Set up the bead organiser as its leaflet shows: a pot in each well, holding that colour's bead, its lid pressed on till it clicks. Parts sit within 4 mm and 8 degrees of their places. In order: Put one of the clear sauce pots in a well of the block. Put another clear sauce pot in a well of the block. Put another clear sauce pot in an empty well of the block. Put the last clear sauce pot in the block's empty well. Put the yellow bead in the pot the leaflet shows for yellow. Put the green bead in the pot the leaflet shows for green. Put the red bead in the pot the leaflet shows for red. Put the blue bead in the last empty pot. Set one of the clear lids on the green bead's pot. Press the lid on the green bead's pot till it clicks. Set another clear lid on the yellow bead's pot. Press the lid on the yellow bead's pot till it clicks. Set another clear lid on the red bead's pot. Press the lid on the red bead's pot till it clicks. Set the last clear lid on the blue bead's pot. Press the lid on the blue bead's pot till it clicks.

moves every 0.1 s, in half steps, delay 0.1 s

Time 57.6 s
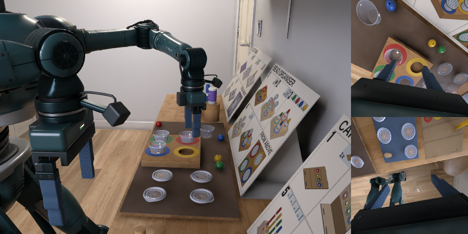C519 R461568351500600500493500400110e403523304 L514587469500600500524500403068e475521531

L547514608
L546520606
L542526596
L536528582
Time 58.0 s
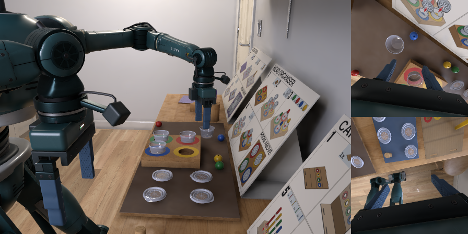C519 R461568351500600500493500400110e403523304 L524591492500600500524500403068e469523541

Re500502500 L527526557e494506508
L515522535
L508510515
L502504505
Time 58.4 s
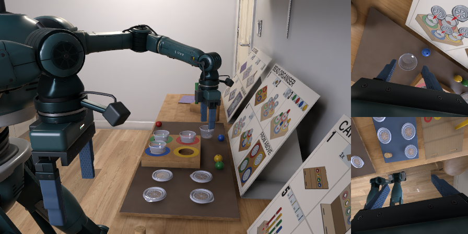C519 R461568351500600500493500400110e403523304 L528596503500600500524500403068e467525543

hold
hold
L502514501
L501526503500500500492
L498528504
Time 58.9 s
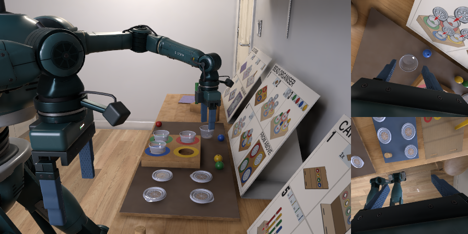C519 R461568351500600500493500400110e403523304 L529597503500600500524500403068e467526543

L498524504
hold
L500504500
hold
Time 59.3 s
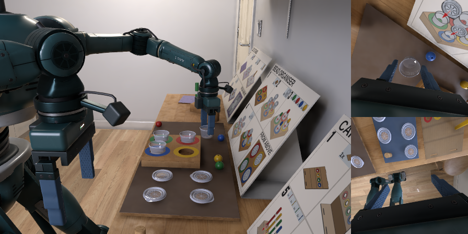C519 R461568351500600500493500400110e403523304 L528602504500600500524500403060e467528543

L500500500500500500489
hold
hold
hold
L500500500500500500497
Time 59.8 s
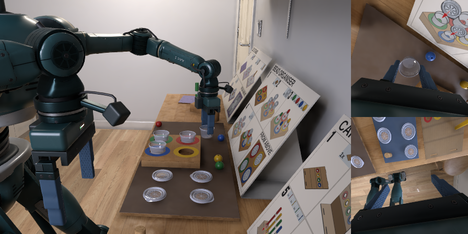C519 R461568351500600500493500400110e403523304 L529602504500600500524500403050e467528543

hold
L500500500500500500496
L500500500500500500490
hold
L500492500
L500490500
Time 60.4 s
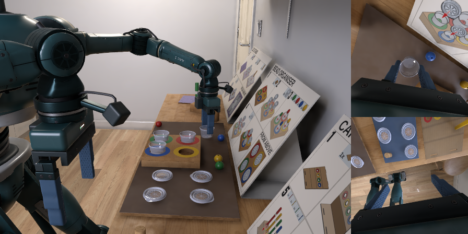C519 R461568351500600500493500400110e403523304 L529602504500600500524500403047e467528543

hold
hold
L500484500500500500510
L498464495
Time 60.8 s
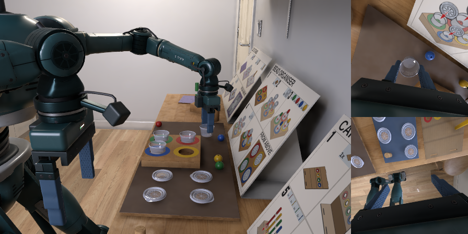C519 R461568351500600500493500400110e403523304 L528601504500600500524500403046e467528544

L491446475
L478442455500500500492
L469446430
L463458411
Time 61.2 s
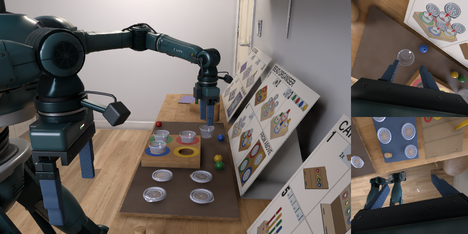C519 R461568351500600500493500400110e403523304 L526589497500600500524500403052e467522543

L458472399
L456484398
L456498398e528488451
L457508401
